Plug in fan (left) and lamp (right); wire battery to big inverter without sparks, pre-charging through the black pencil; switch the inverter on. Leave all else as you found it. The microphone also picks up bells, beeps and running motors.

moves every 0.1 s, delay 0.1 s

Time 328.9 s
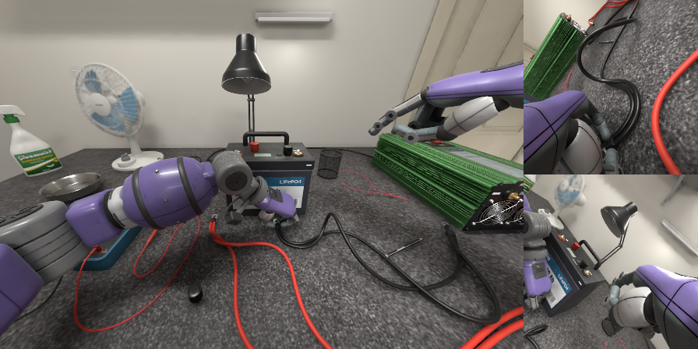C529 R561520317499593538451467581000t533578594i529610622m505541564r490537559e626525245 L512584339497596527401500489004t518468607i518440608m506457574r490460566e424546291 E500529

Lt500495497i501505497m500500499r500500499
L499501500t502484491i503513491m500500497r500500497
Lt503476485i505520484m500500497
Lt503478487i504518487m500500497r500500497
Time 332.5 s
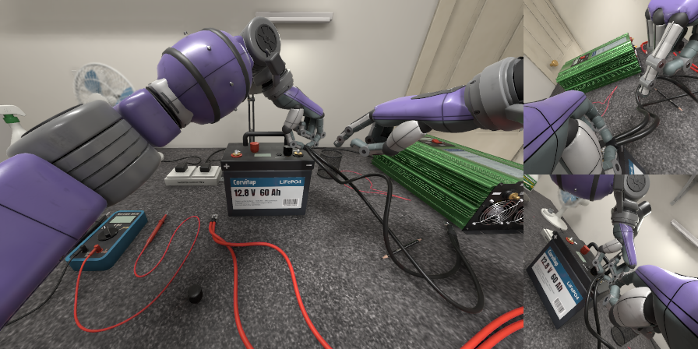C529 R547528322499593537451467581000t533578594i529610622m505541564r490537559e621525257 L525533349503599490407499463000t517464607i518443609m506454562r490456555e457515297 E500529

R495503501 L500502505
hold
hold
hold
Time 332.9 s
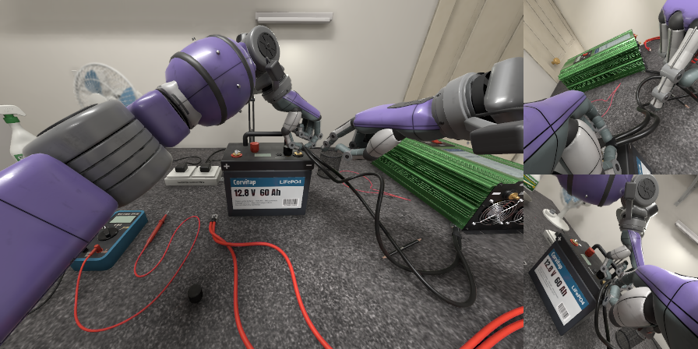C529 R543530323499593538451467580000t533578594i529610622m505541564r490537559e620525260 L525534352503599490407500463000t517464607i518443609m506454562r490456555e460515297 E500529

L499500500500500499500
L499500500502500495500e484505501
L499501500506500489500
L498502499505500490500
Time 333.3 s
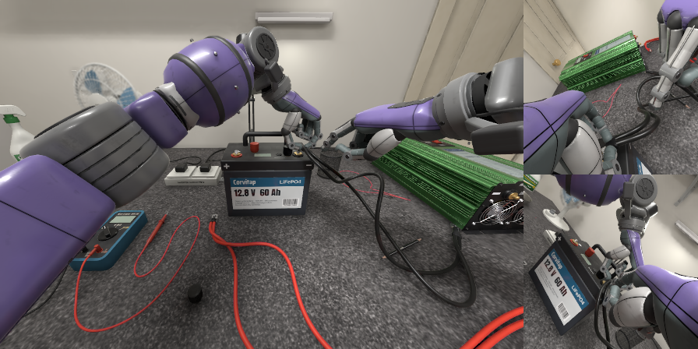C529 R543530323499593538451467580000t533578594i529610622m505541564r490537559e620525260 L525535352508599493407505463000t517464607i518443609m506454562r490456555e453518297 E500529

L498503499502500494500
L501502500
L501502500
L500502501
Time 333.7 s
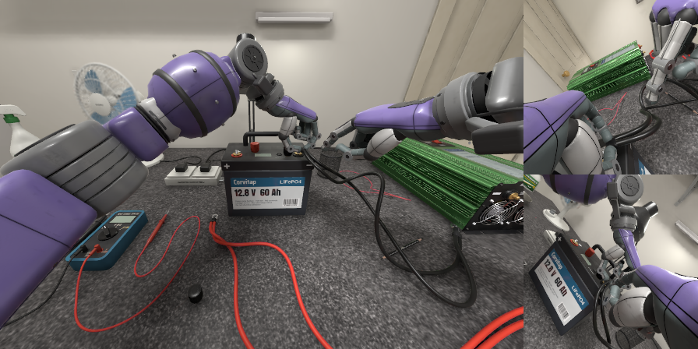C529 R543530323499593538451467580000t533578594i529610622m505541564r490537559e620525260 L525535352515599497408513464000t517464607i518443609m506454562r490456555e450521298 E500529

hold
hold
L499502500
hold
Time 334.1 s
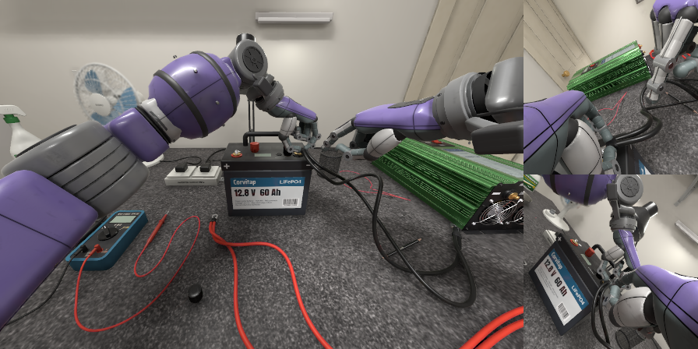C529 R543530323499593538451467580000t533578594i529610622m505541564r490537559e620525260 L525536353515599497408513464000t517464607i518443609m506454562r490456555e450521298 E500529

L499501499
L500501498
L501501499
L502501500
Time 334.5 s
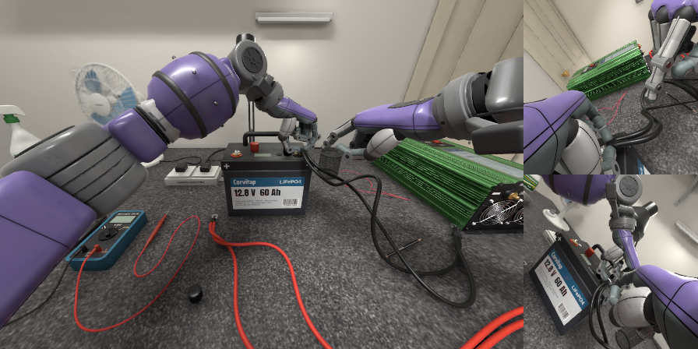C529 R543530323499593538450467580000t533578594i529610622m505541564r490537559e620525260 L525536352515599497408513464000t516464607i518443609m506454562r490456555e449521298 E500529

hold
L502501501
L501501502
L500501502
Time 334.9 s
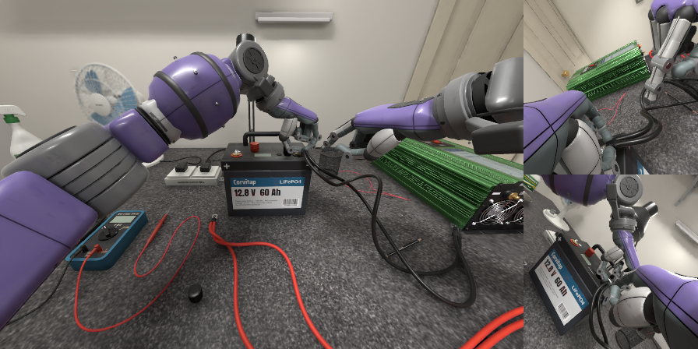C529 R543530323499593538450467580000t533578594i529610622m505541564r490537559e620525260 L526536352515599497408513464000t516464607i518443609m506454562r490456555e450521298 E500529

L499502501
L498504500
L499505500
L499505501
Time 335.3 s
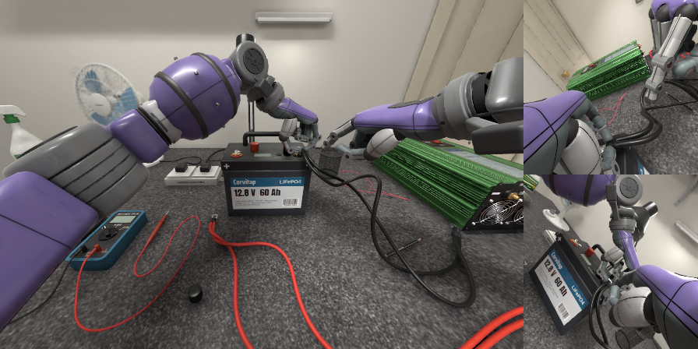C529 R543530323499593538450467580000t533578594i529610622m505541564r490537559e620525260 L526536352515599497408513464000t515464606i518443609m506454562r490456555e449521298 E500529

hold
hold
hold
hold
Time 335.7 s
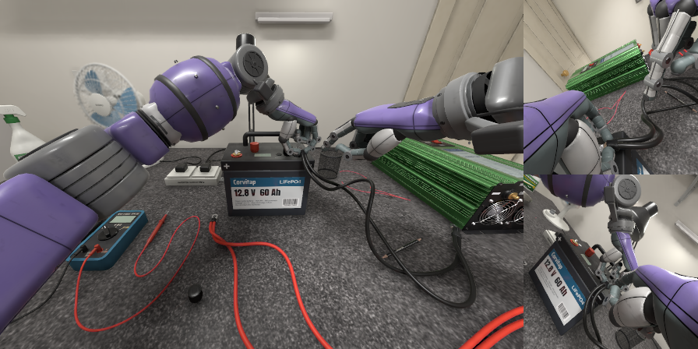C529 R543530323499593538450467580000t533578594i529610622m505541564r490537559e620525260 L526537352515599497408513464000t514463606i519443609m506454562r490456555e449522298 E500529

L499499501
L499497501
L500495501
L500494500t508473480i506526479
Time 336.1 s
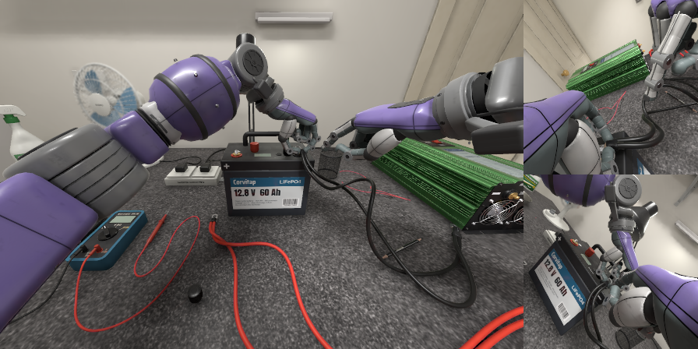C529 R543530323499593538450467580000t533578594i529610622m505541564r490537559e620525260 L525537352515599497408513464000t514463606i519444609m506454562r490456555e450521298 E500529

hold
hold
hold
L500499500498498498500
L500499500496496497500
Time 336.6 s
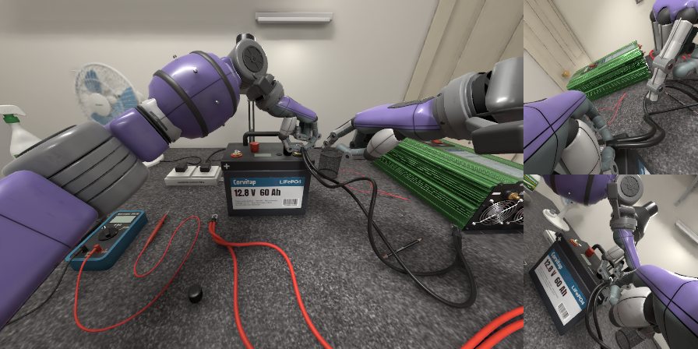C529 R543530323499593538450467580000t533578594i529610622m505541564r490537559e620525260 L525536352515599497408513463000t514463607i519443609m506454562r490456555e449521298 E500529

L500499500494494496500
L500498500493493495500
L500498501492493494500
L500498501492493493500
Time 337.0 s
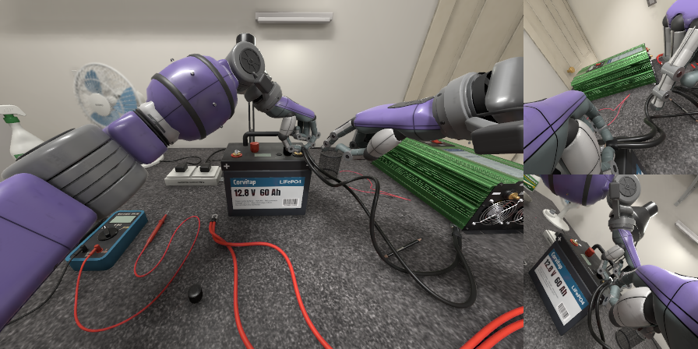C529 R543530323499593538450467580000t533578594i529610622m505541564r490537559e620525260 L526535352521597491412515456000t514463607i519443609m506454562r490456555e448522298 E500529

L500499500493493494500
L500499500494494495500
L500499500495495496500
L500499500496496497500
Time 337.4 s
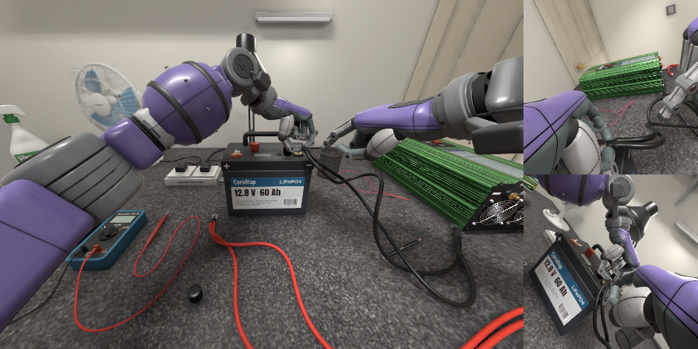C529 R543530323499593538450467580000t533578594i529610622m505541564r490537559e620525260 L526535352530594484418517446000t514463606i519443609m506454562r490456555e446524298 E500529

L500499500497498498500
hold
L500500500t509473479i506526480
hold
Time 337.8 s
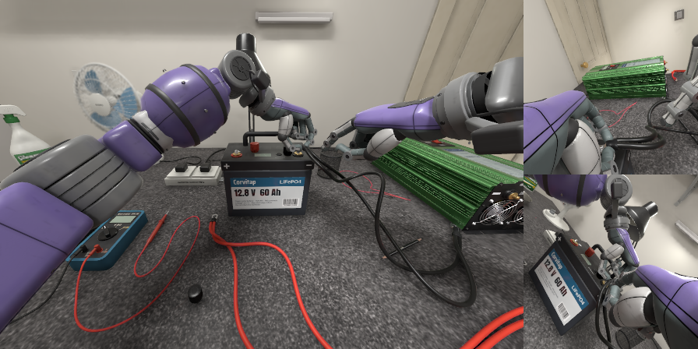C529 R543530323499593538451467580000t533578594i529610622m505541564r490537559e620525260 L526534352533592481420517442000t514463606i519443609m506454562r490456555e446525298 E500529

hold
L500501500
L500503500
L499504500
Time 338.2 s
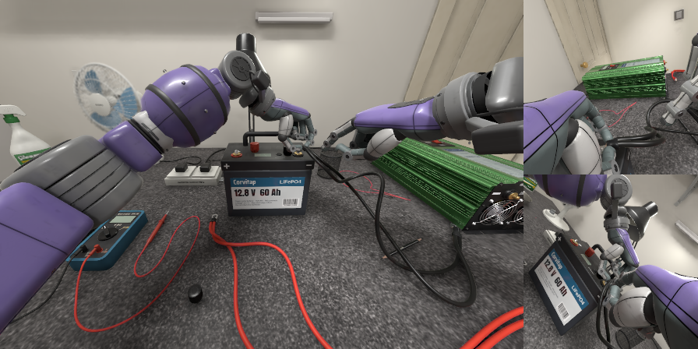C529 R543530323499593538450467580000t533578594i529610622m505541564r490537559e620525260 L526535352533592481420517442000t515463606i519443609m506454562r490456555e446525298 E500529

L499504500
L500503500
L500503500
hold
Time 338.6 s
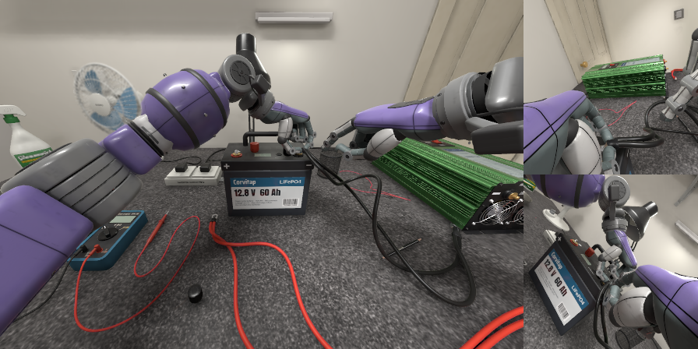C529 R543530323499593538450467580000t533578594i529610622m505541564r490537559e620525260 L526536352533592481420517442000t516463606i518443609m506454562r490456555e445526298 E500529

L500502502
L499502501
hold
L498502499
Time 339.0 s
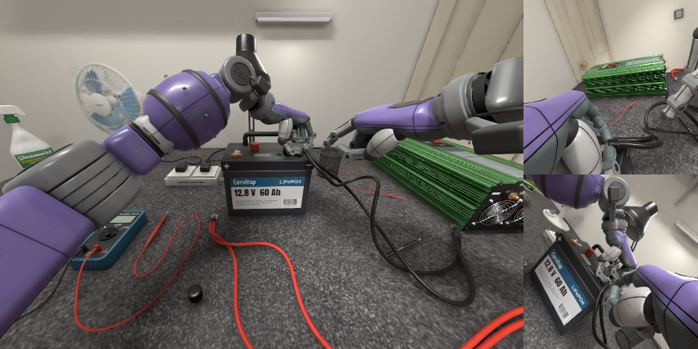C529 R543530323499593538451467580000t533578594i529610622m505541564r490537559e620525260 L526536352533592481420517443000t516463606i518443609m506454562r490456555e445526298 E500529

L499501499
L500501499
L501501499
L502502500
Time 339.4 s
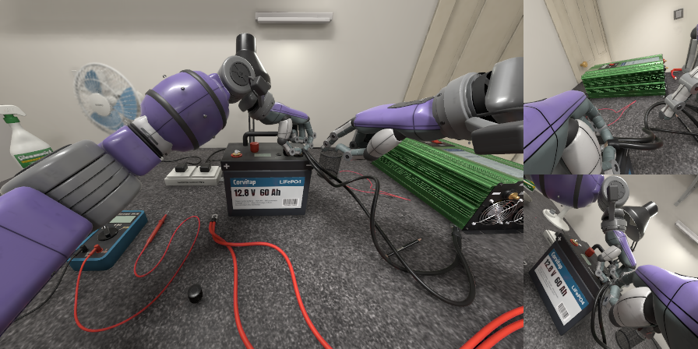C529 R543530323499593538450467580000t533578594i529610622m505541564r490537559e620525260 L526537352533592481420517443000t516463606i518443609m506454562r490456555e445527298 E500529

hold
L501501502
L500501502
L499502501
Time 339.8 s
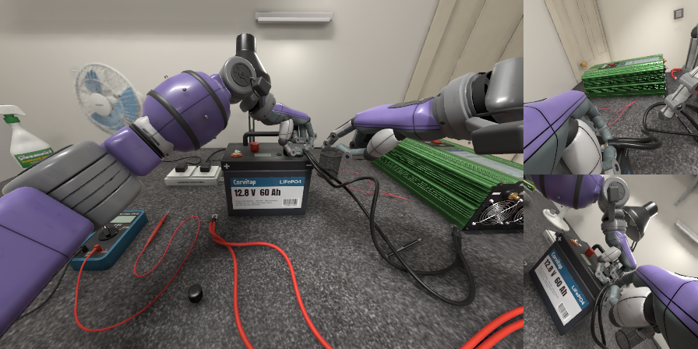C529 R543530323499593538451467580000t533578594i529610622m505541564r490537559e620525260 L527537352533592481420517443000t516463607i518443609m506454562r490456555e445527298 E500529

L499501499e495498499
L499502499
L499502500
L499502500
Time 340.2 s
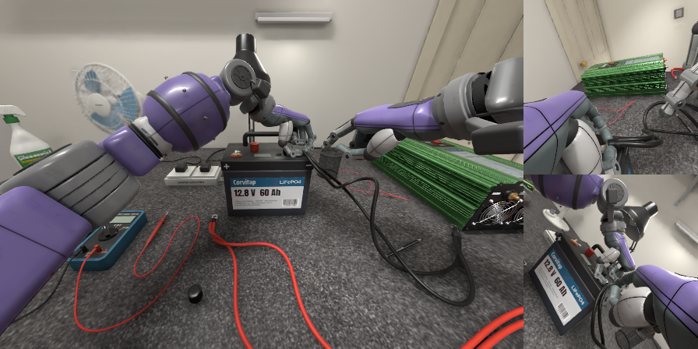C529 R543530323499593538450467580000t533578594i529610622m505541564r490537559e620525260 L526538352533592481420517443000t517463607i518443609m506454562r490456555e445527298 E500529

hold
hold
hold
R497501510
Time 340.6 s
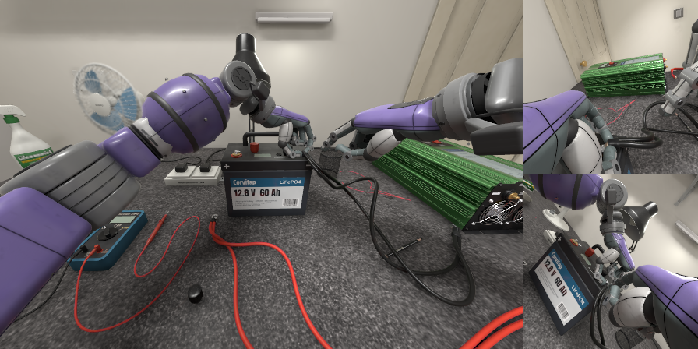C529 R543530323499593538450467580000t533578594i529610622m505541564r490537559e620525260 L526538352533592481420517443000t517463607i518443609m506454562r490456555e444527298 E500529

R494502522
R490506533
R488510536500500499500e486502523
R489514529e488501517
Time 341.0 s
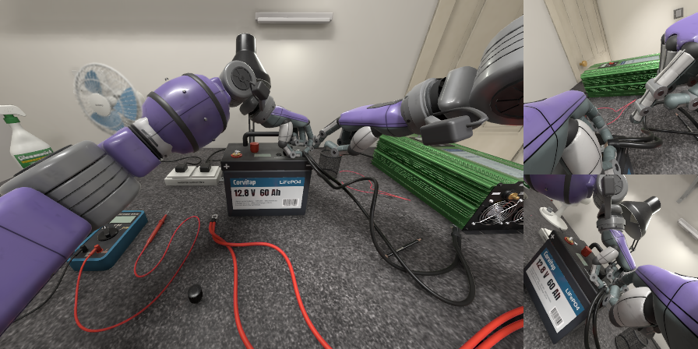C529 R539533335499593537450468580000t533578594i529610622m505541564r490537559e615526268 L526538352533592481420517443000t517463607i518443609m506454562r490456555e444527298 E500529

R492513517e493504510
R496509507
hold
hold
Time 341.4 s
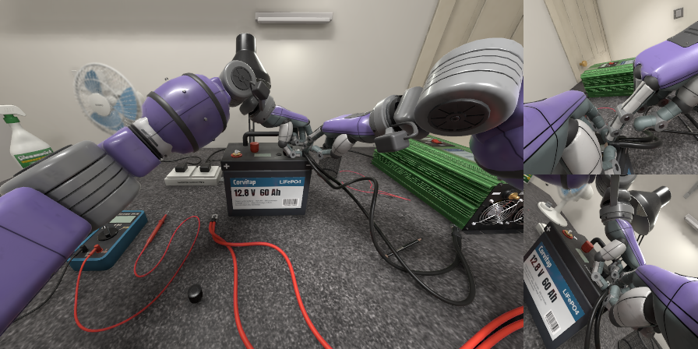C529 R537537340499593537450468580000t533578594i529610622m505541564r490537559e613527271 L526538352533592481420517443000t517463607i518443609m506454562r490456555e444527298 E500529

hold
R500501500
R500505500
R499508500
R499509501
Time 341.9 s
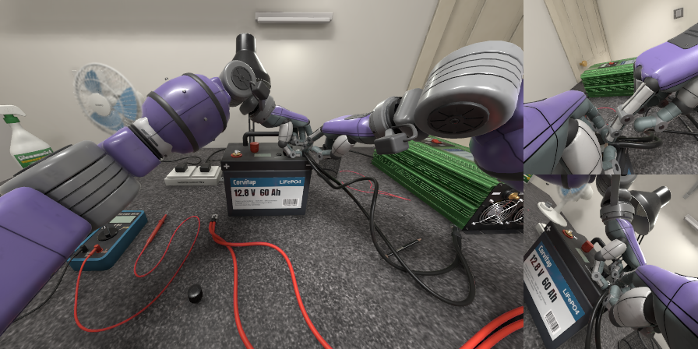C529 R537537340499593538450467580000t533578594i529610621m505541564r490537559e613528271 L526538352533592481420517443000t517463607i518443609m506454562r490456555e444527298 E500529

R499509501
R500508501
hold
R500506502i501497501
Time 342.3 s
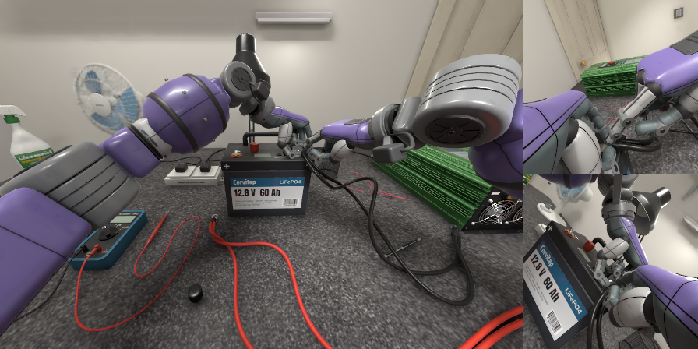C529 R537539340498592539450465580000t533578594i528613620m505541564r490537559e614529270 L526539352533592481420517443000t515464607i518443609m506454562r490456555e444527298 E500529

Ri501496501
Ri501495501
Ri501495502
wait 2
Ri501494502 Lt505484491i503515492
Ri501493502 Lt500500499i500501500
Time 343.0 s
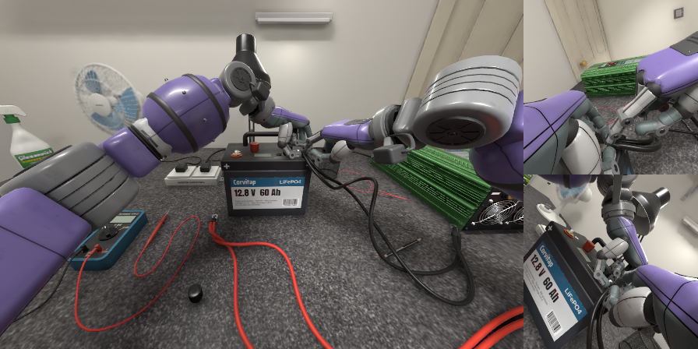C529 R537539340498592539451465579000t533578594i529612620m505541564r490537559e614529270 L526539352533592481420517443000t515464607i518443609m506454562r490456555e444527298 E500529

Ri501493503 Lt500501500i500499500
Lt501501499i500499499
L499501501t501502500i500499499
R499507502i501493502 Lt501503500i500498499
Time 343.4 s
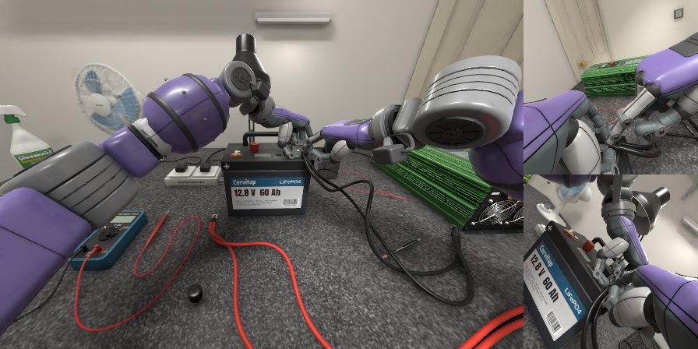C529 R537539340498592539451465580000t533578594i529611621m505541564r490537559e614529270 L526538352533592481420517442003t515465607i518441610m506454562r490456555e444527298 E500529

Lt501508501i499492498m500501504r500502504
R500507501 Lt501507500i499490498m500501506r500501505
R500506501 Lt501504499i499494499m500500506r500501505
Li500499500m500500506r500501504
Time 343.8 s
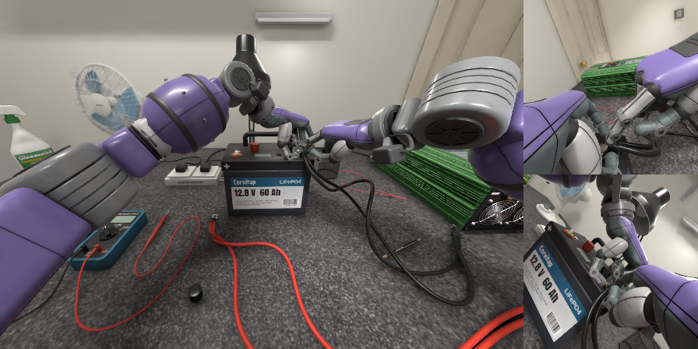C529 R537539340498592540451465579000t533578594i529610621m505541564r490537559e614529270 L526538352534592481420517442013t516472607i517434608m506455566r490458558e444527298 E500529

R500507501i501493503 Lm500500505r500503507
R500507501 Lt501500500m500501505r500502508
Li500501500r500502507
Ri501492503 Lr500500507
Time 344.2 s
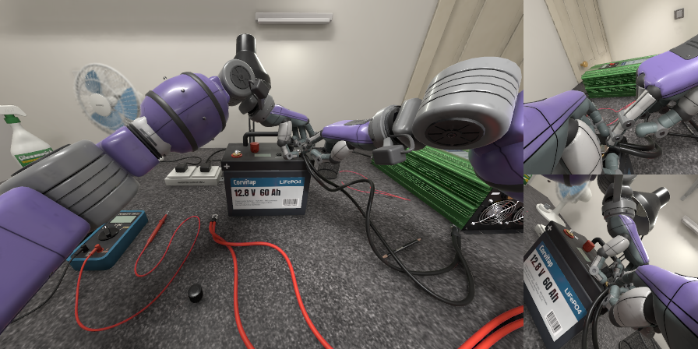C529 R537539340498592540451465580000t533578594i529611621m505541564r490537559e614529270 L526537352534592481420517442014t517473606i517433608m506456573r490460563e444527298 E500529

Lr500500506
hold
L500501503499500501500r500500505
L498491505500500501500
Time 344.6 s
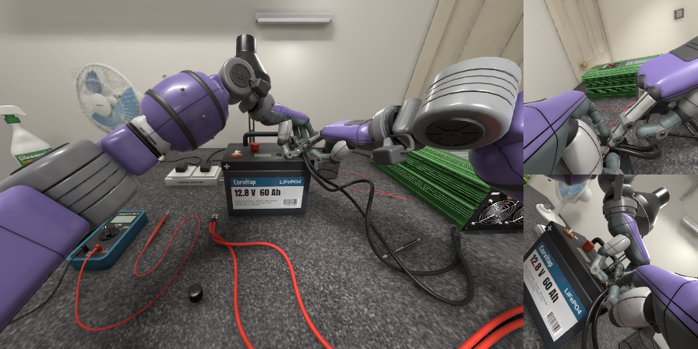C529 R537539340498592540451464580000t533578594i529611621m505541564r490537559e614529270 L526537352533593482420517442013t517473606i517433608m506456574r490460566e445526298 E500529

L497483506502501503500
L497479506506502508500r500499498
Ri501492502 L497482505509502512500r500499496
L497485504510502513500r500500496
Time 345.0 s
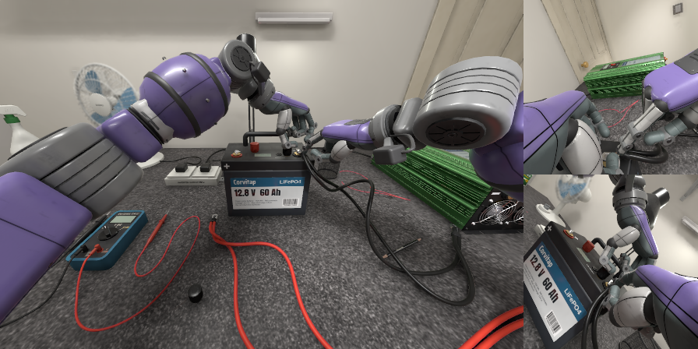C529 R537539340498592540451464579000t533578594i529610621m505541564r490537559e614529270 L525531354527595485418514444013t517473606i517433608m506456574r490460570e448520298 E500529

L497487504509502513500
Ri501491503 L498488503509502512500
L499490502508502510500
L498493502506502508500
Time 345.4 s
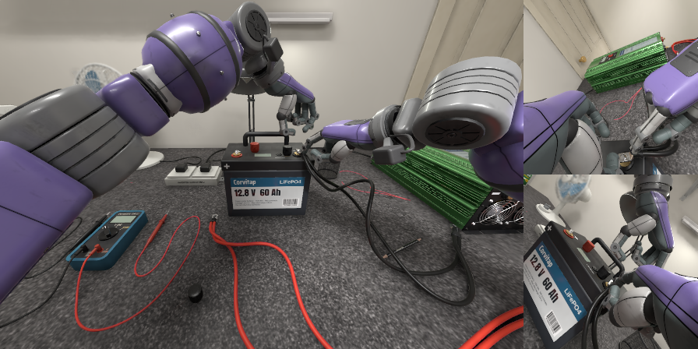C529 R537539340498592540451464579000t533578594i529610621m505541564r490537559e614529270 L523525356509600498415506448013t517473606i517433608m506456574r490460566e454511296 E500529

L499495502503501505500
L500498502501500503500
hold
L500501501500500500500
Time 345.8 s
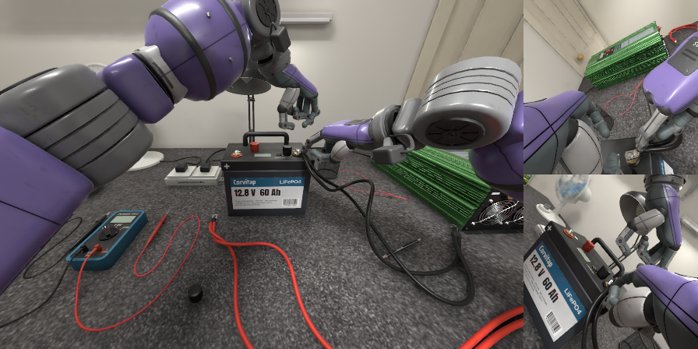C529 R537539340498592540451464579000t533578594i529610621m505541564r490537559e614529270 L522523356500600503414502450013t517473606i517433608m506456574r490460566e457507295 E500529

Ri501490503
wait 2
Ri502490503
L500502502
hold
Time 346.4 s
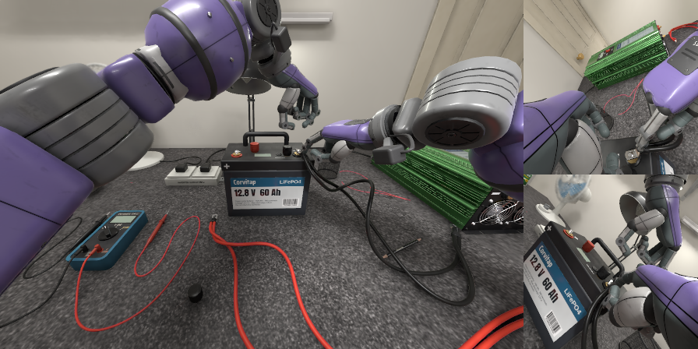C529 R537539340498592540451464579000t533578594i529610621m505541564r490537559e614529270 L522523356500600503414502450013t517473606i517433608m506456574r490460566e457508295 E500529

hold
hold
Lt500500501i500499502m500500501
Lt501506509i499491511m499499512
Lt501520517i500477517m498488533
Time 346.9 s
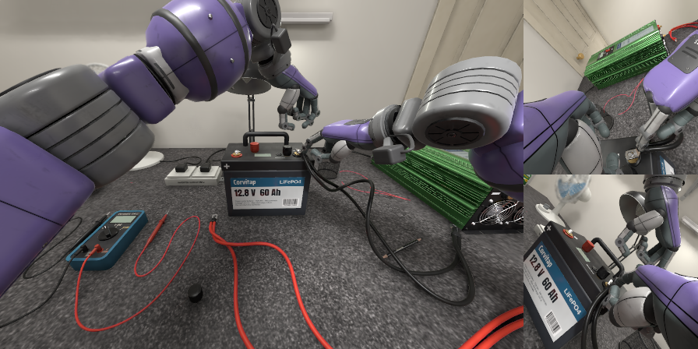C529 R537539340498592540451464580000t533578594i529610621m505541564r490537559e614529270 L522523356500600503414502450013t517473607i517433608m506456574r490460566e457508295 E500529

Ri501490504 Lt501531515i504468513m499459546
Lt498531507i505475505m501445536
Li506489500m502455517
Ri501491503 Lt497509498i504495498m501473502
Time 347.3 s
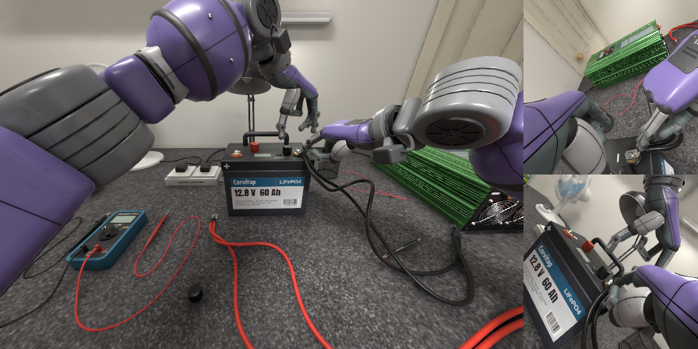C529 R537539340498592540451464580000t533578594i529610622m505541564r490537559e614529270 L522523356500600503414502450079t518504625i520399626m505420623r490460566e457508295 E500529

Ri501492503
Lm500495499
Ri501492502
hold
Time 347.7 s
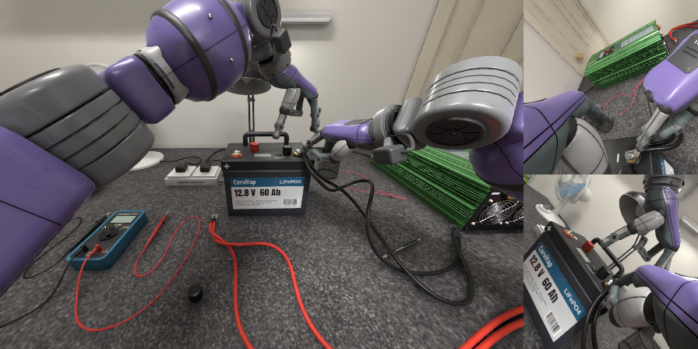C529 R537539340498592540451464579000t533578594i529610622m505541564r490537559e614529270 L522523356500600503414502450096t515512623i523398626m506394625r490460566e457508295 E500529

hold
Ri501490502
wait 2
R500506501i500489503
hold
R500507501i500489504
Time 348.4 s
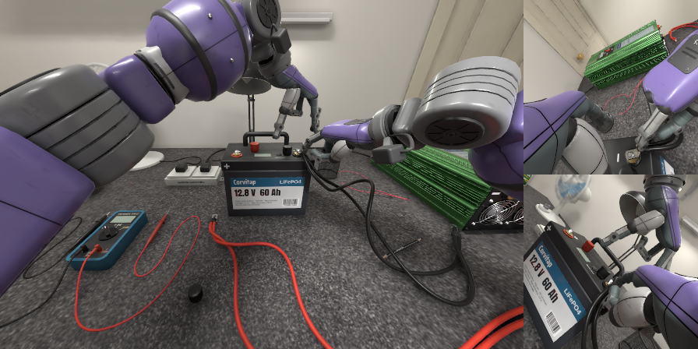C529 R537539340498592540451465580000t533578594i529610621m505541564r490537559e614529270 L522523356500600503414502450096t515512623i523398626m506394625r490460566e457508295 E500529

Ri500489504
R500507500
Ri501490503
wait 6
Ri501490504
hold
hold
Ri502492503
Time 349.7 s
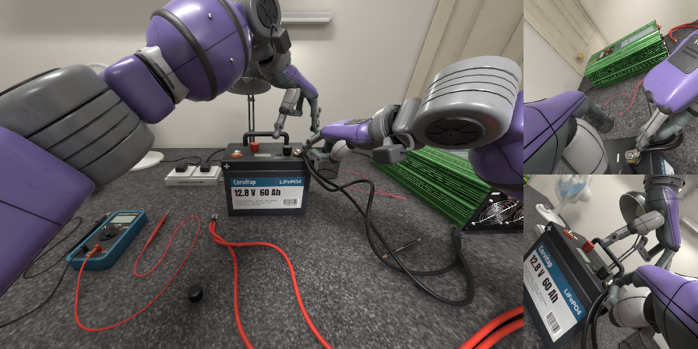C529 R537539340498592540451464579000t533578594i528610622m505541564r490537559e614529270 L522523356500600503414502450096t515512623i523398626m506394625r490460566e457508295 E500529

hold
hold
R500507501i502491503
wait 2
Ri501490502
Ri501492502
hold
Ri501490502
hold
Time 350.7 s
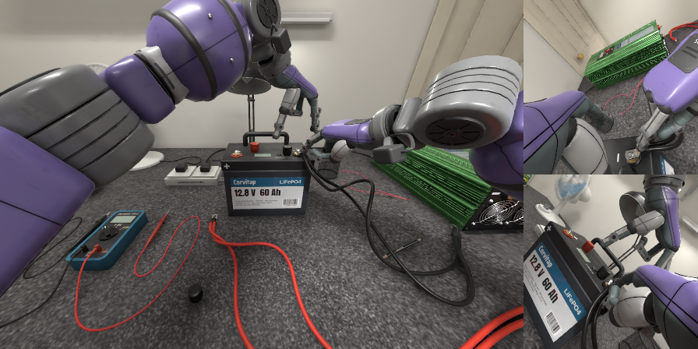C529 R537539340498592540451464580000t533578594i529610622m505541564r490537559e614529270 L522523356500600503414502450096t515512623i523398626m506394625r490460566e457508295 E500529

Ri501490502
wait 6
Ri501490504
hold
Ri500489504
hold
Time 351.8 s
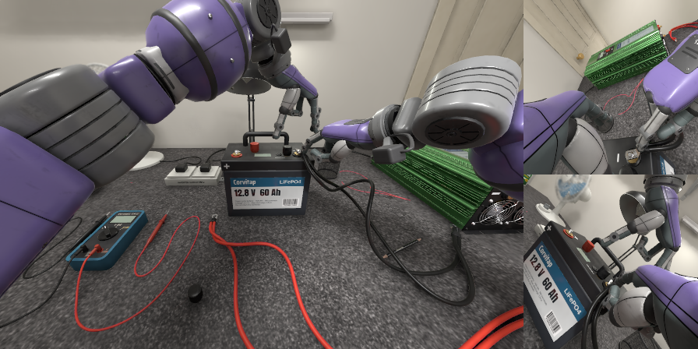C529 R537539340498592539451465580000t533578594i529610621m505541564r490537559e614529270 L522523356500600503414502450096t515512623i523398625m506394625r490460566e457508295 E500529

Lt500493502i500499500m500502500
L499501501500497500500t500487502i500505500m500507500
L498502501500493500500t500484501i500510500m500512500
L498503500500490500500t500488500i500510500m500512500
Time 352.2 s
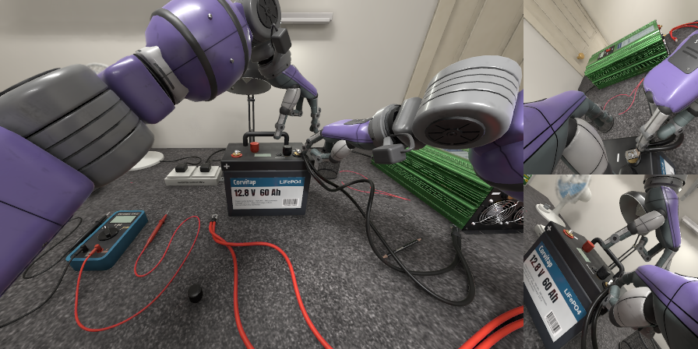C529 R537539340498592540451465580000t533578594i529610621m505541564r490537559e614529270 L522523356500600503414502448093t515506624i523399626m506396625r490460566e457508295 E500529

L498503500500489500500t500490500i500510500m500512500
L498502501499490499500t500489500i500510500m500512500
L498502501499490499500t500486500i500510500m500512500
L498503501499490500500t500488500i500510500m500512500e494496498
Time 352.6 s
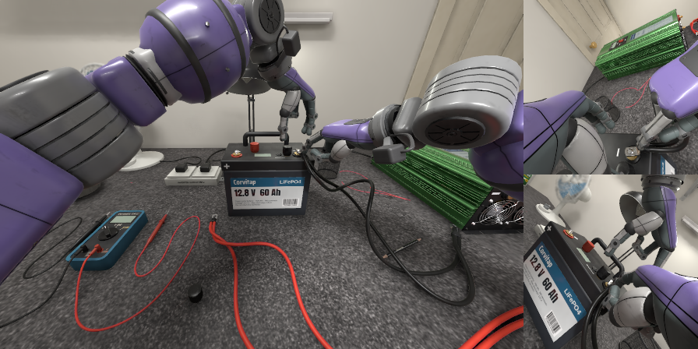C529 R537539340498592540451464580000t533578594i529610621m505541564r490537559e614529270 L521524356500600503423502436062t515490625i523414626m506413625r490460566e453508295 E500529

L498502501500490500500t500491500i500511500m500512500
Ri501489503 L498502500500490500500t500498500i500505500m500505500
L498503500500490500500t500498500i500506500m500505500
L498503501499490500500t500494499i500505499m500503499r500500499
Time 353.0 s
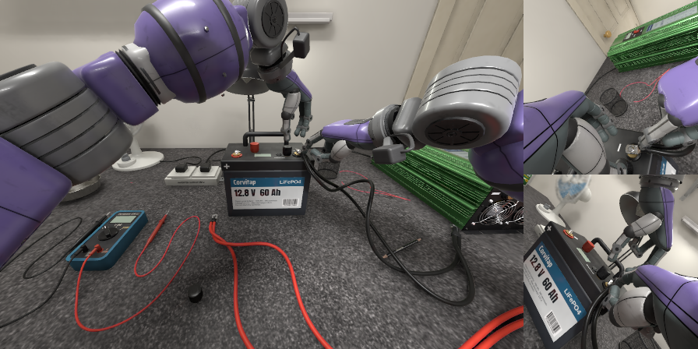C529 R537539340498592540451465580000t533578594i529610621m505541564r490537559e614529270 L520525356500600502434502425037t515478625i523426626m506426625r490460566e451507295 E500529

L498502501499490500500t500500499i500503500m500501500r500499500
L498502501500490500500t500501500m500501500
L498503500500490500500t500502500r500500501
L498503500499490500500
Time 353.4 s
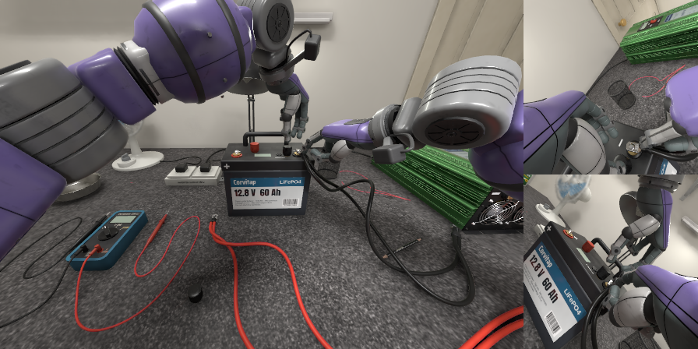C529 R537539340498592540451464580000t533578594i529610621m505541564r490537559e614529270 L519526356500600502446501416033t515477624i523429626m506428625r490459566e450506294 E500529

L498502500499490500500
L498502501500490500500
Ri501490503 L498503501500490500500
L498503501500490500500
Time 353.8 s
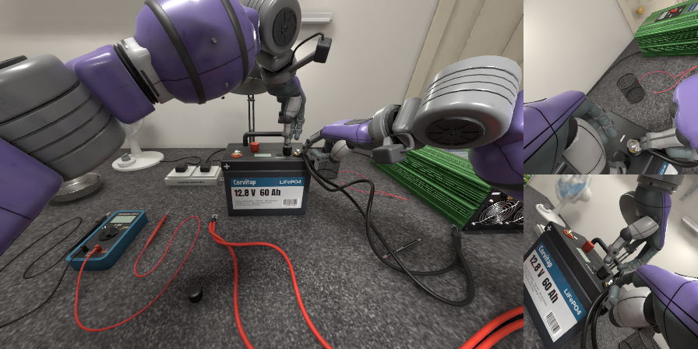C529 R537539340498592540451464580000t533578594i529610621m505541564r490537559e614529270 L518527356500600501459501409033t515477624i523429626m506429625r490460567e450505294 E500529

L498502500499490500500
L498502500499490500500
L498503501500490500500e502495498
L499508501500493500500
